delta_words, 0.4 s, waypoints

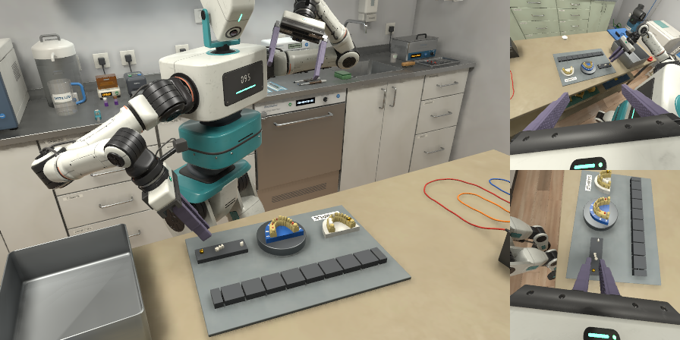R -136 512 693, 47 87 13, 25 1 -97, 19. L 102 247 1097, -23 68 -70, -95 -31 1, 128. Camera 594, -2 46 89, 100 4 0

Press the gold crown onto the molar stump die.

R left 8 down 20 near 1 tipnear 1 ccw 3 tipright 1 L right 0
